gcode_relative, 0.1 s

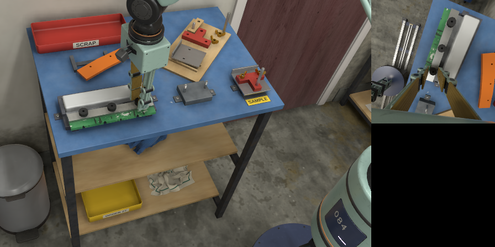R 588 -521 950, 0 0 -100, 20 -98 0, 34. Camera 911 261 1869, -35 -54 -76, -91 37 15

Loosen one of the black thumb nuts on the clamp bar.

G91 G1 X0.0 Y0.0 Z0.0 A0.0 B0.0 C-8.6 S33.9
